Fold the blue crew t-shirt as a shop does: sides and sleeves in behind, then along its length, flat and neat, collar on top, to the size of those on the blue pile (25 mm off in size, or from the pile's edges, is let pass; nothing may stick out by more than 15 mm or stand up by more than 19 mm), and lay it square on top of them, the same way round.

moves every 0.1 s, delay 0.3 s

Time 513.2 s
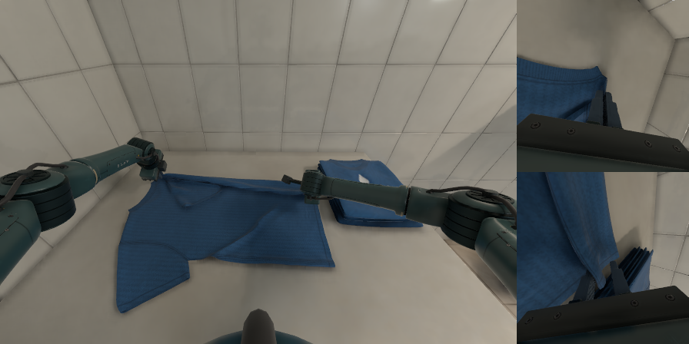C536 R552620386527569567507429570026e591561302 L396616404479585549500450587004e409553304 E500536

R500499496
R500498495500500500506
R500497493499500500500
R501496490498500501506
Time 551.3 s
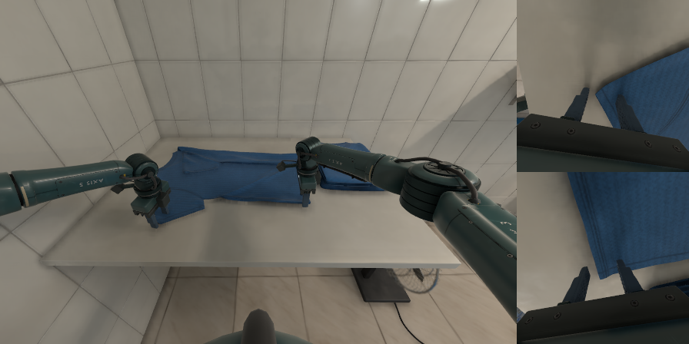C536 R542623374509600502506498600048e574553310 L417623353490599505517497598048e386546289 E500536

hold
hold
hold
R501500500 L500501500
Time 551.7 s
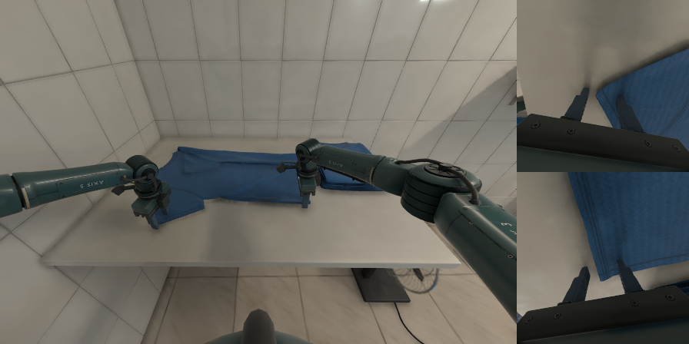C536 R542624374509600502507497600048e574553310 L416624353491599505517497598048e386546288 E500536

R501502500 L500502500
R500503500 L500503500
R500504500 L500503500
R500503500 L499504500
R500504500
R500504500
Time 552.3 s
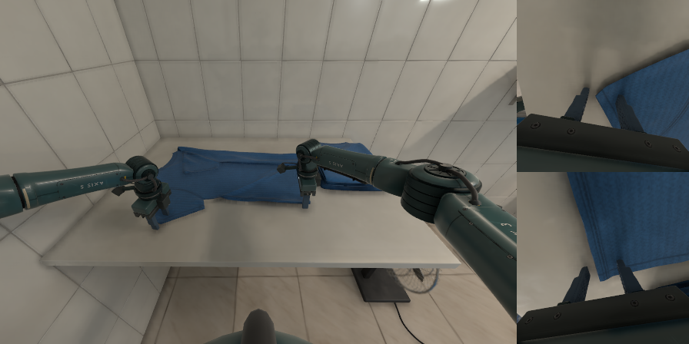C536 R542624374509600502507497600048e574554310 L416625353491599505517497598048e386547289 E500536

R500504500
R500504500
R500505500
hold
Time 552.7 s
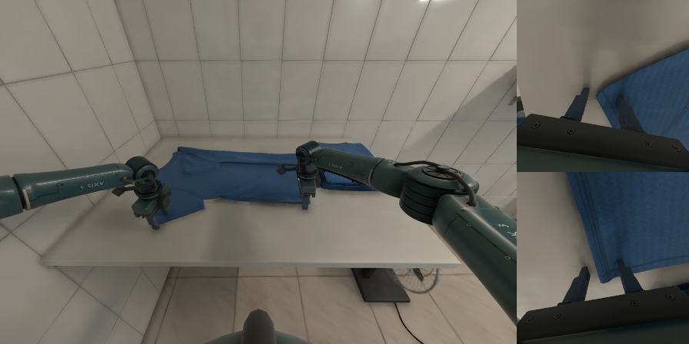C536 R543626375509600503507497600048e573554310 L416625353491599505517496598048e386547289 E500536

hold
hold
hold
R500504500500500500490 L499504500499500501490
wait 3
R500504500499500499490 L499504498499500500490
